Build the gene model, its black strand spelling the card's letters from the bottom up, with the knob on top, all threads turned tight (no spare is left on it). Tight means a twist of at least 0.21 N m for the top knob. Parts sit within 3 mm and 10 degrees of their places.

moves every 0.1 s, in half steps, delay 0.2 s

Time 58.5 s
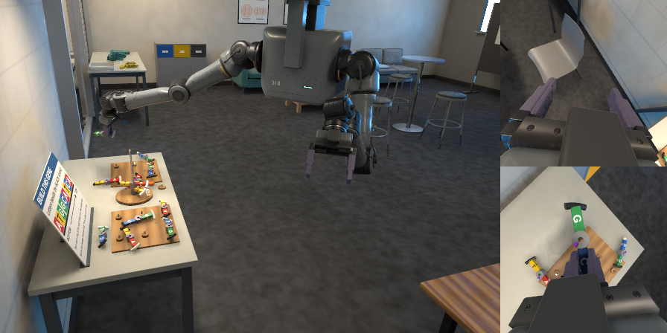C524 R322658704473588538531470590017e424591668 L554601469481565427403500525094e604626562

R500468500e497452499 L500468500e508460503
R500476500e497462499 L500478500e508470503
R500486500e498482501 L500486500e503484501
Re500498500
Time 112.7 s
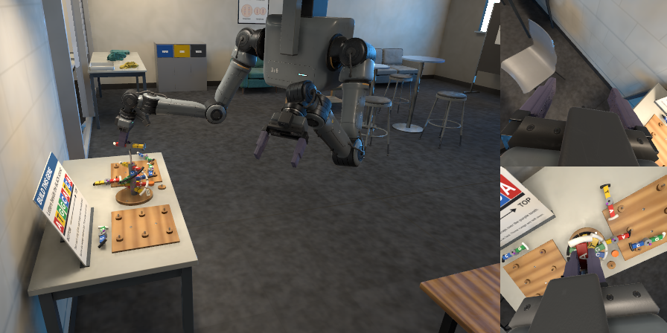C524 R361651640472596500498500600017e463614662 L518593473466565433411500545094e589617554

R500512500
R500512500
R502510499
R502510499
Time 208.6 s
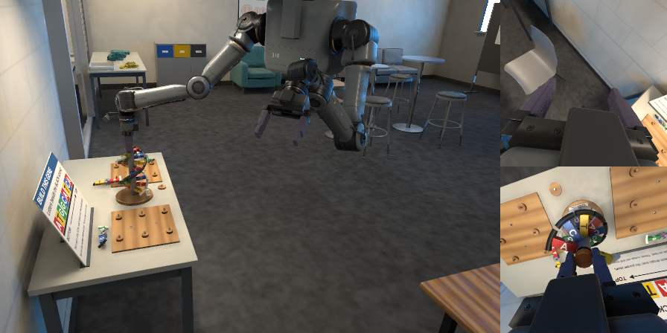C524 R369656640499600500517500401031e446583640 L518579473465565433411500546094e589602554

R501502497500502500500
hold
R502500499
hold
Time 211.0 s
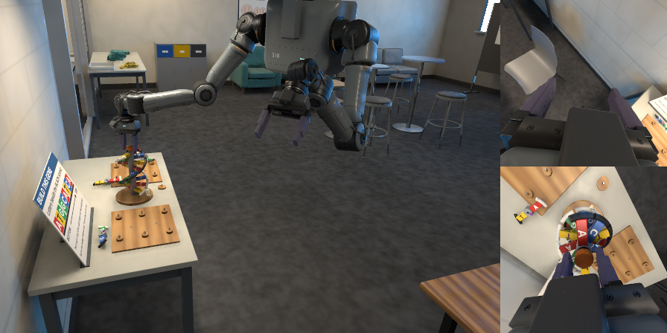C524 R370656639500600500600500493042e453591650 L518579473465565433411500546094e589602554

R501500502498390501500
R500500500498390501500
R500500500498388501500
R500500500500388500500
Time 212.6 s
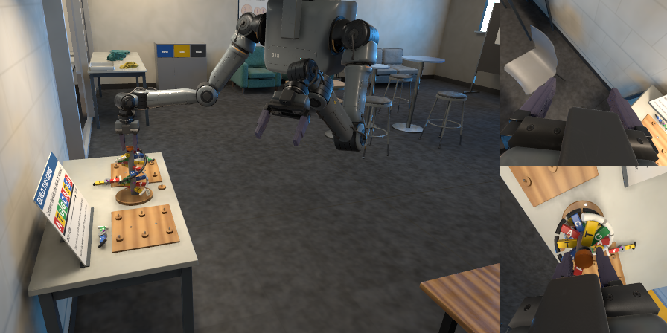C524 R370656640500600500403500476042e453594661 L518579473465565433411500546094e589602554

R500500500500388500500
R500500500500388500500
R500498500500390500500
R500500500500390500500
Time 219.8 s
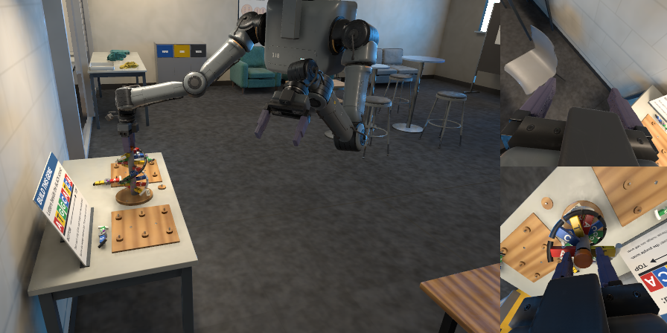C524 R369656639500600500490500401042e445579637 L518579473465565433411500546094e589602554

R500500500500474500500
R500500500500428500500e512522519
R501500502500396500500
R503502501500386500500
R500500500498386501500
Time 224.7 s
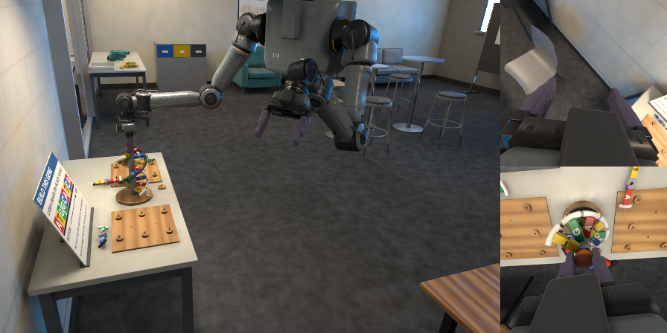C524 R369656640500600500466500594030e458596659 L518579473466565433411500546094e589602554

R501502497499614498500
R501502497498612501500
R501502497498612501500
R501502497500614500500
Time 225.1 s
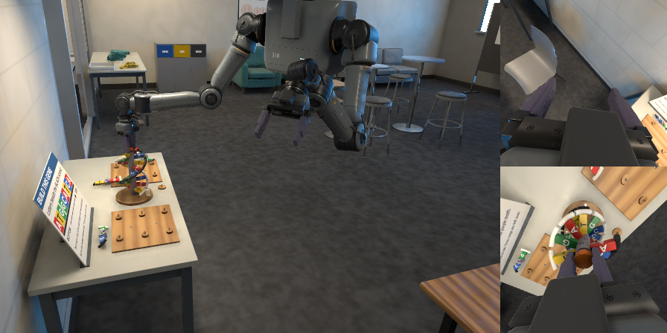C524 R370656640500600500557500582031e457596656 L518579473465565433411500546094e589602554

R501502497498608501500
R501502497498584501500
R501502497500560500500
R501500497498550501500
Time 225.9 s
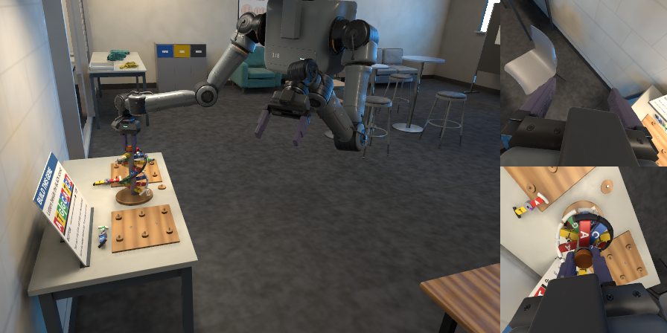C524 R370656640500600500599500488031e454592651 L518579473465565433411500546094e589602554

R499500498498548501500
R499500498499548498500
R499500498500548500500
R499500498500548500500
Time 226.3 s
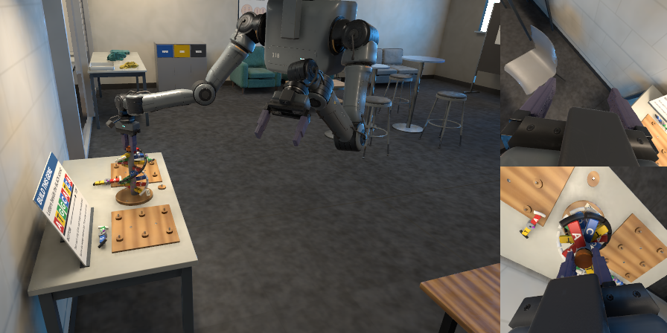C524 R370656640500600500590500456031e452590648 L518579473465565433411500546094e589602554

R499500498500548500500
R500500500500500500500
R500500500500480500492
hold
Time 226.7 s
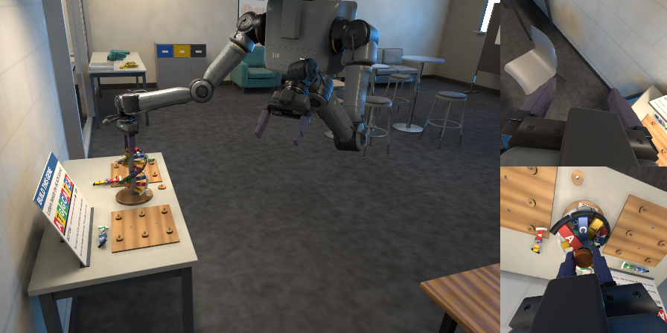C524 R369656640500600500573500431031e449587645 L518579473465565433411500546094e589602554

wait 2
R500500500500502500500
R500500500500516500500
R500500500500528500500
R500500500500522500500
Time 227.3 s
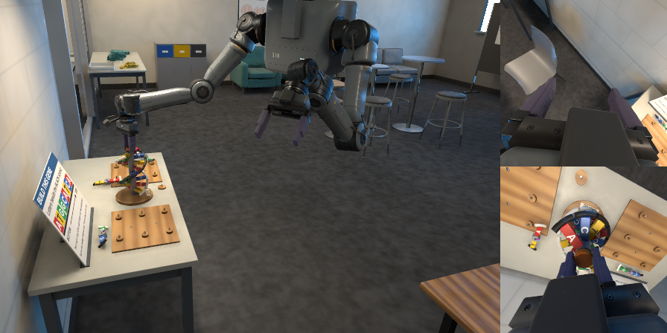C524 R370656640500600500577500437031e449587645 L518579473465565433411500546094e589602554

hold
hold
R500500500500518500500
R500500500500530500500
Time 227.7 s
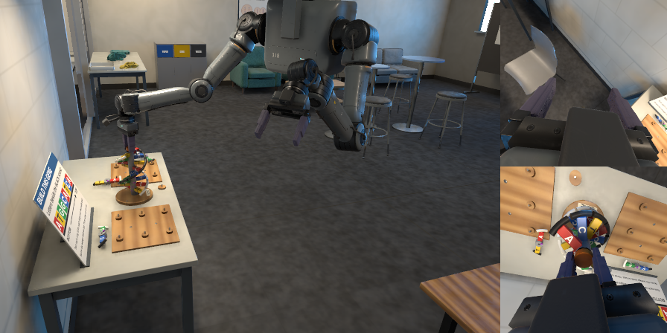C524 R369656640500600500570500428031e449587644 L518579473465565433411500546094e589602554

R500500500500522500500
hold
hold
R500500500500516500500
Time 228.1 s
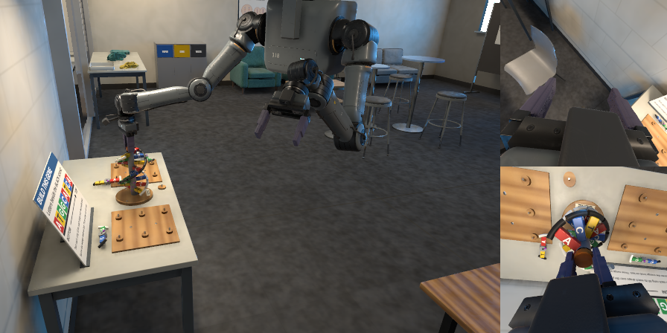C524 R369656640500600500559500419031e448585643 L518579473465565433411500546094e589602554

R500500500500530500500
R500500500500522500500
hold
hold
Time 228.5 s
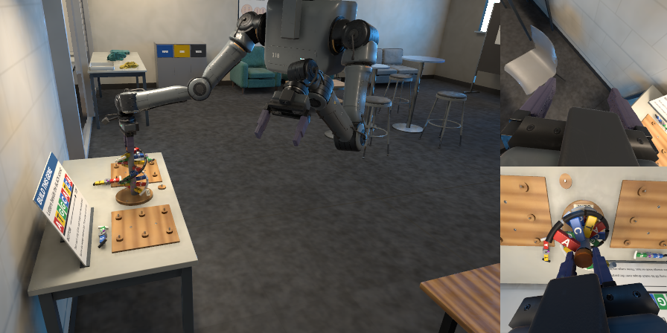C524 R369656640500600500547500412031e447584641 L518579473465565433411500546094e589602554

R500500500500516500504
R500500500499530498500
R503500501499524498500
hold
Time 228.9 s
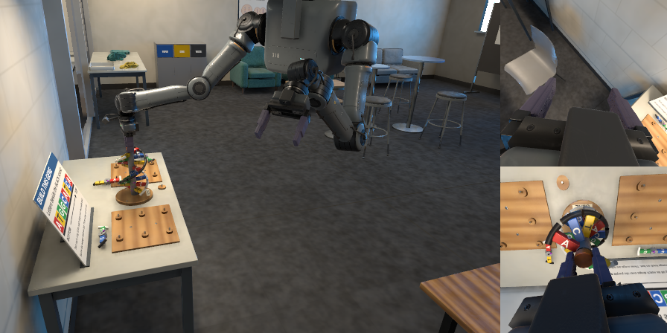C524 R369656640500600500541500409031e447583641 L518579473465565433411500546094e589602554

hold
hold
hold
R500500500502502499511
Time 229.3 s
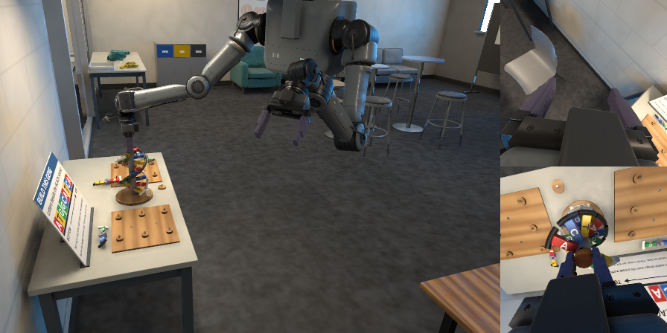C524 R369656640500600500534500406031e446583640 L518579473465565433411500546094e589602554

hold
R500498500
hold
hold
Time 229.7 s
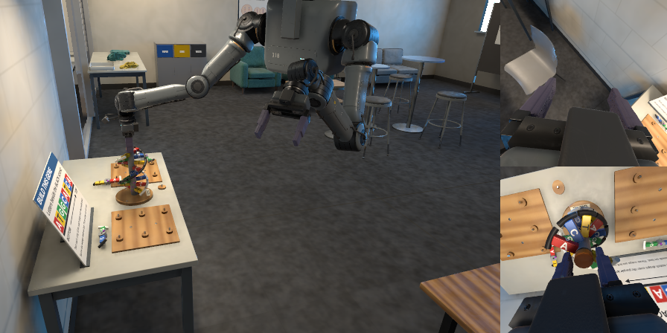C524 R369656640500600500534500406042e446583640 L518579473465565433411500546094e589602554

hold
R500500500498478501500
R500500500498438501500e514522522
R500500500500410500500
R500502500500402500500
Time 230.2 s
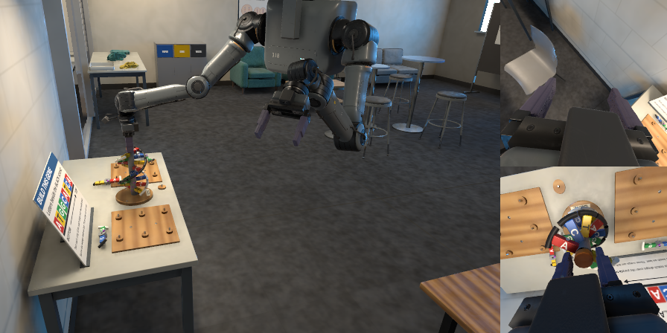C524 R369656640500600500540500408042e447583641 L518579473465565433411500546094e589602554

R500500500500402500484
R500500500500404500500
R500500500498426501500
R500500500498466501500
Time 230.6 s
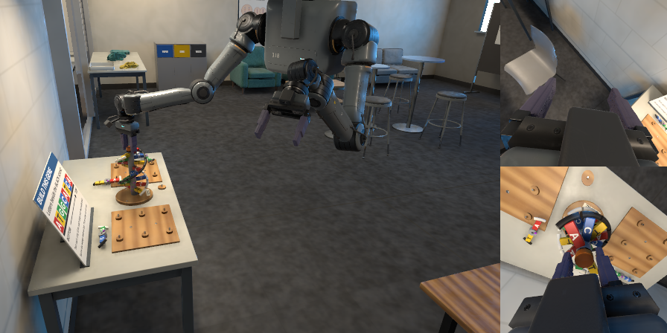C524 R369656640500600500590500457042e450589647 L518579473465565433411500546094e589602554

hold
hold
hold
hold
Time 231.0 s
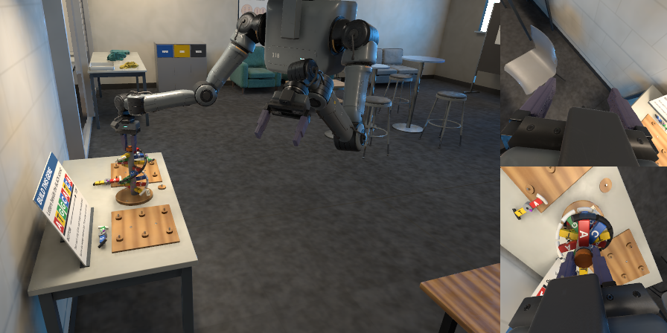C524 R370656640500600500600500490031e453591650 L518579473465565433411500546094e589602554

R500500500500520500493
R500500500500540500500
R500500500500548500500
R500500500500492500500
hold
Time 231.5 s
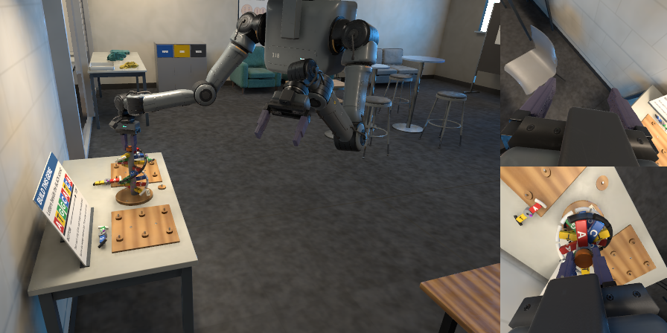C524 R370656640500600500596500472032e451590648 L518579473465565433411500546094e589602554

hold
hold
hold
R500500500500514500500
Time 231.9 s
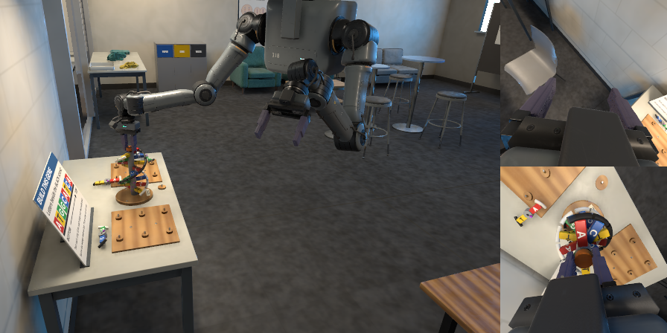C524 R370656640500600500598500480031e452591649 L518579473465565433411500546094e589602554

R500500500500528500500
R500500500500522500500
R500500500500508500490
hold
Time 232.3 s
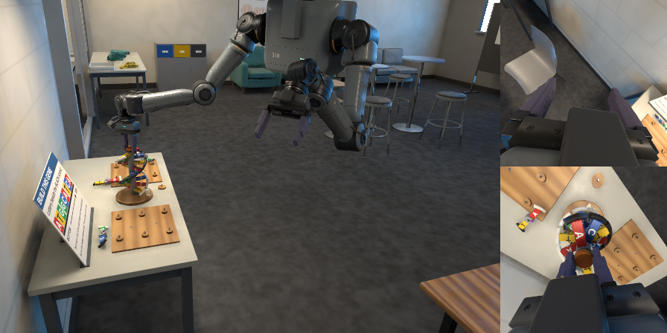C524 R370656640500600500595500469031e452590648 L518579473465565433411500546094e589602554

hold
hold
hold
hold
R500500500500502500515
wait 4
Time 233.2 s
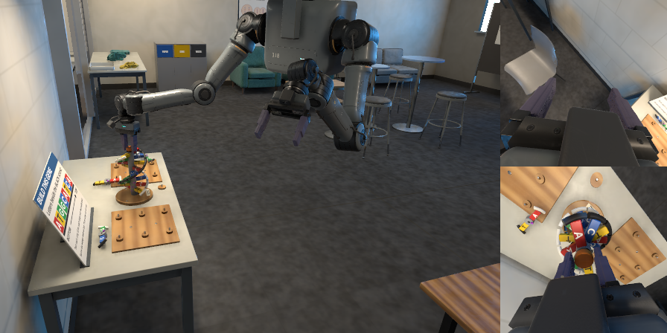C524 R370656640500600500594500467044e451590648 L518579473465565433411500546094e589602554

hold
R500494500
R500482500
R501472502501500502540
R503464503499500507540
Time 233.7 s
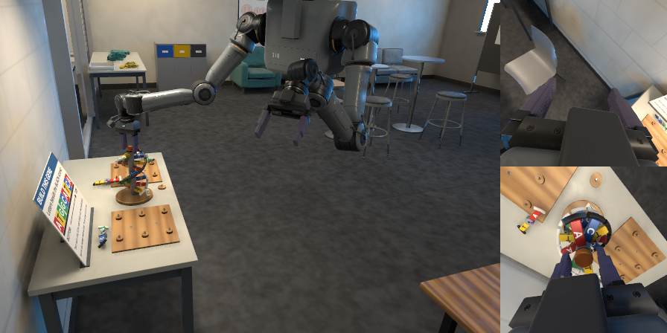C524 R370654640500600500594500467046e451590649 L518579473465565433411500546094e589602554

R518462506496500515540
R543462508495500524540e573558554
R566464511494500531540e605566562
R578462515493500534528e625560553
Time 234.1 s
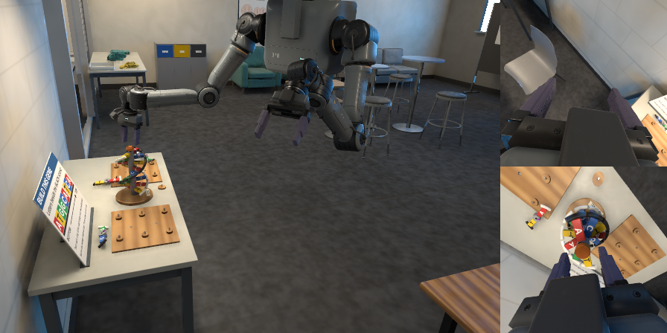C524 R374646641488599497594511466066e460597657 L518579473465565433411500546094e589602554

R566468513493500534500e623544513
R543482510493500529500e610526451
R521496504495500519500
R508500503499502509500
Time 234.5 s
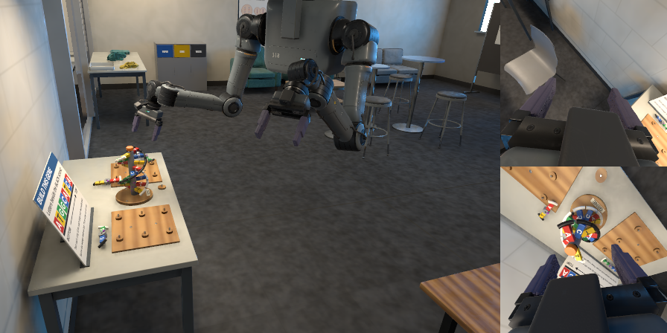C524 R387639643466594492589529466094e480606663 L518579473465566433411500546094e589602554

hold
hold
hold
R491504495501496493460
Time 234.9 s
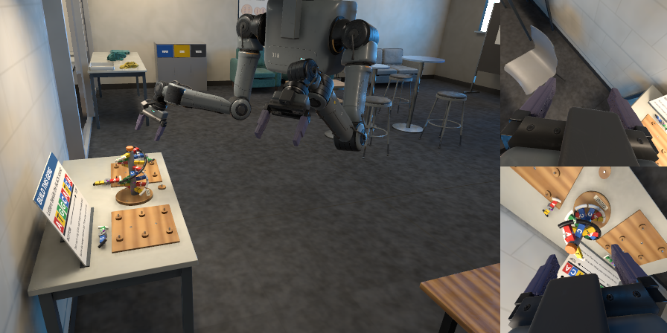C524 R388639644460591491587534465094e490607655 L518579473465565433411500546094e589602554

R477508492506492484460
R450512489510488472460
R431518486514484461500
R424520485512482458500
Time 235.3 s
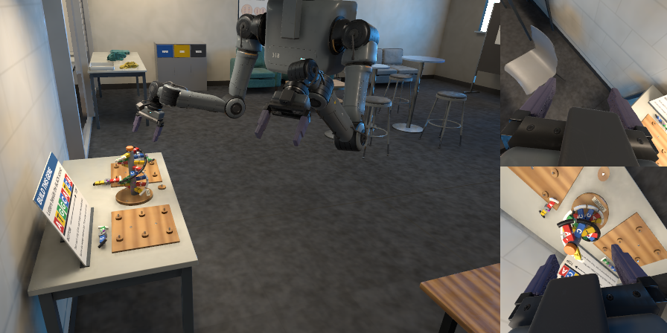C524 R383641642472596494593525471094e476605662 L518579473466565433411500546094e589602554

R434524487510484461466
R463526490505490476500
R489530494501496491500
R504534498499506498500
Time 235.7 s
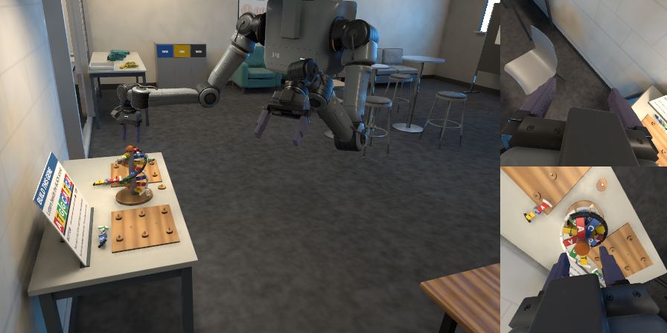C524 R369646640499600501598501482054e452592656 L518579473465565433411500546094e589602554

R501532497498514501500
R497528499498516501500
R499524498500516500500
R501518497501514502500
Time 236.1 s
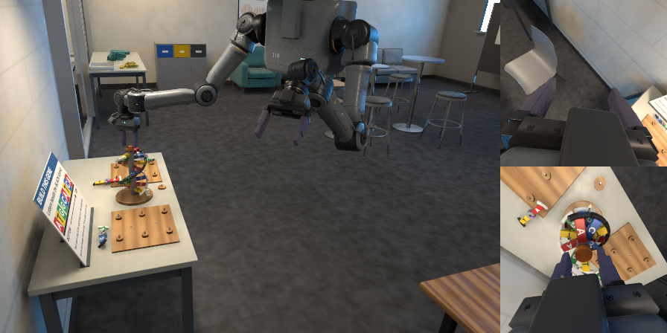C524 R370653640500600500597500474046e452591651 L518579473465565433411500546094e589602554

R502512499501510502500
R501508502500506500500
hold
hold
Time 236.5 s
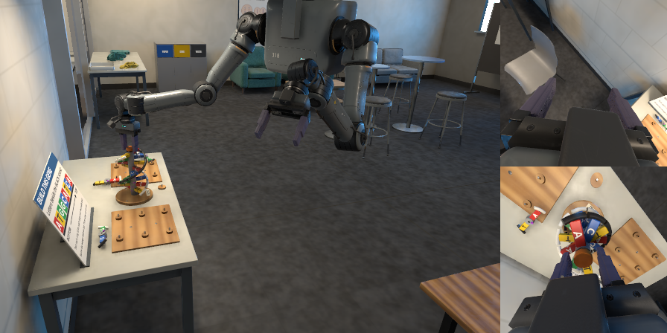C524 R370656640500600500594500467046e452591649 L518579473466565433411500546094e589602554

hold
R500500500500500500460
R500498500500500500460
R500498500500500500460
R500500500
R500500500500500500464
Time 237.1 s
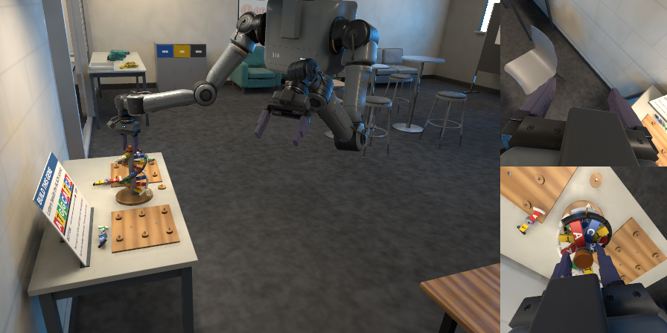C524 R370656640500600500594500467043e452591649 L518579473465565433411500546094e589602554

hold
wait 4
R502502499500506500500
R500500500500510500500
R500500500500510500500
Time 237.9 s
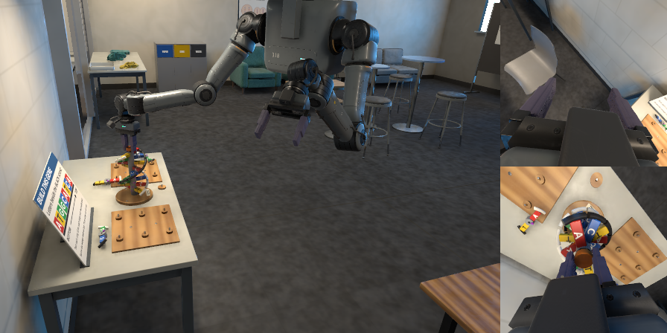C524 R370656640500600500594500466031e452591649 L518579473465565433411500546094e589602554

hold
hold
R502500499500506500500
R502500499500512500500
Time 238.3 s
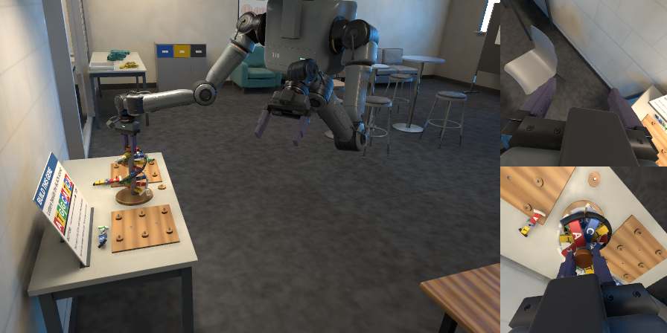C524 R370656640500600500593500462031e452590649 L518579473465565433411500546094e589602554

hold
hold
R500500500500508500500
R500500500500512500500
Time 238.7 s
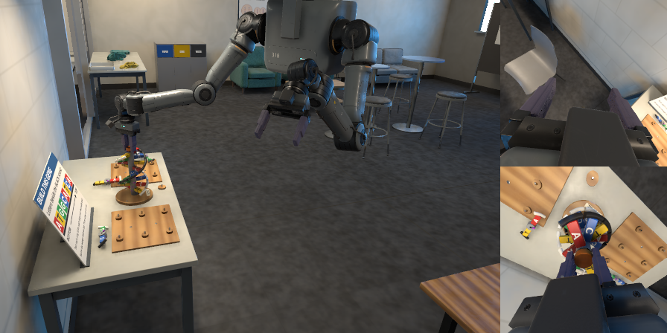C524 R370656640500600500591500458031e452590648 L518579473465565433411500546094e589602554

R502500499500510500500
hold
hold
R502502499499506498500
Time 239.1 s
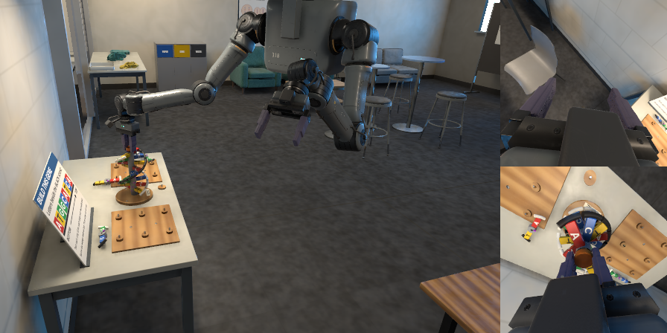C524 R370656640499600500588501452031e451590648 L518579473465565433411500546094e589602554

R502502499499510498500
R502500499500508500500
hold
hold
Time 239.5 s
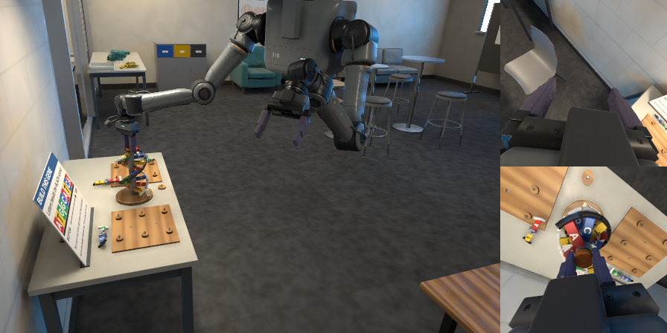C524 R370656640500600500586500449030e451589647 L518579473465565433411500546094e589602554

R502500499500508500500
R502500499500512500500
hold
hold
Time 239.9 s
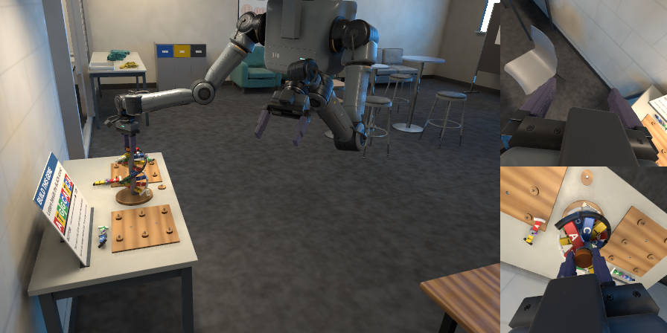C524 R370656640500600500584500446030e451589647 L518579473465565433411500546094e589602554

R502500499500504500516
hold
hold
hold
hold
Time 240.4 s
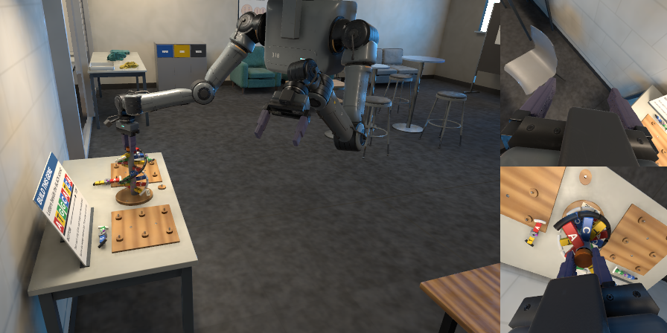C524 R369656640500600500583500445030e451589647 L518579473465565433411500546094e589602554

R500500500
R498498501
R498488501
R501476502500500500540
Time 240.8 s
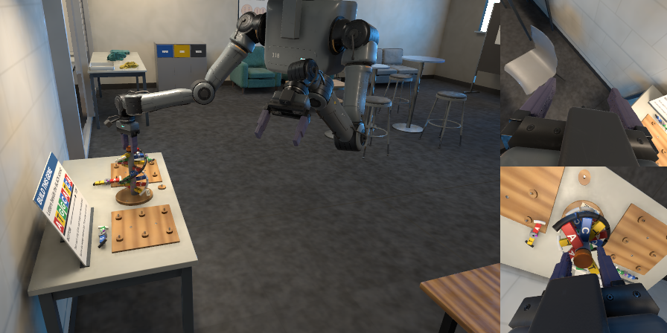C524 R370656639500600500583500444046e451589647 L518579473465565433411500546094e589602554

R503468503500500504540
R508462503498500510533
R529462507495500519500
R552462510493500529500e590566564
